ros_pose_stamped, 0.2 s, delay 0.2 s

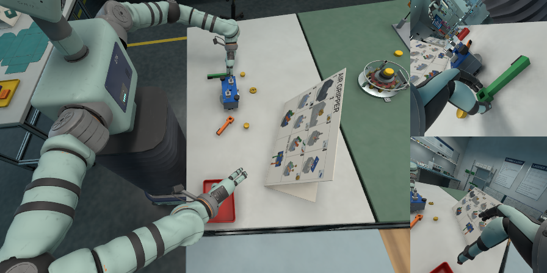R 387 -307 1086, 14 50 -85, 88 32 34, 81, tips 13 -10 103, 18 89 104, 3 90 105. L 442 317 883, -5 0 -100, 0 100 0, 34, tips 13 -16 104, 18 -63 105, 3 -63 105. Base. Camera 386 -480 1714, -9 46 -88, 99 -3 -12
right_pose: {position: {x: 0.3874, y: -0.3066, z: 1.0862}, orientation: {x: -0.520, y: -0.810, z: -0.261, w: 0.079}}
right_gripper: {position: 0.0806}
right_thumb: {thumb_x: 0.0126, thumb_y: -0.0103, thumb_z: 0.1033}
right_index: {index_x: 0.0178, index_y: 0.0890, index_z: 0.1043}
right_middle: {middle_x: 0.0034, middle_y: 0.0896, middle_z: 0.1053}
left_pose: {position: {x: 0.4417, y: 0.3168, z: 0.8833}, orientation: {x: 0.001, y: -1.000, z: 0.000, w: 0.026}}
left_gripper: {position: 0.0340}
left_thumb: {thumb_x: 0.0126, thumb_y: -0.0163, thumb_z: 0.1042}
left_index: {index_x: 0.0180, index_y: -0.0625, index_z: 0.1052}
left_middle: {middle_x: 0.0029, middle_y: -0.0632, middle_z: 0.1050}
base: {forward: 0.0000, left: 0.0000, turn_left: 0.000}

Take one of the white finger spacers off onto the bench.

left_pose: {position: {x: 0.4413, y: 0.3115, z: 0.9676}, orientation: {x: 0.019, y: -1.000, z: 0.000, w: 0.025}}
left_gripper: {position: 0.0339}
left_thumb: {thumb_x: 0.0128, thumb_y: -0.0165, thumb_z: 0.1042}
left_index: {index_x: 0.0180, index_y: -0.0621, index_z: 0.1052}
left_middle: {middle_x: 0.0030, middle_y: -0.0628, middle_z: 0.1049}
base: {forward: 0.0001, left: 0.0001, turn_left: 0.000}
